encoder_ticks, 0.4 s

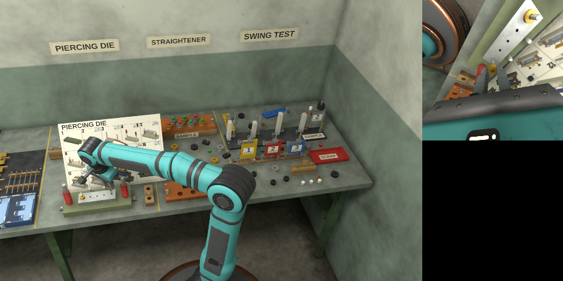R joints -54 -10 115 -11 75 94, 377 372 114, 14 -11 -98, 60 80 0, 20. Base. Camera -709 157 1300, 73 -13 -67, -15 -99 3
1431,1937,3354,1928,2905,3113,20,0,0,2048

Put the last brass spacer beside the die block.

1430,1940,3362,1926,2894,3118,0,0,0,2048
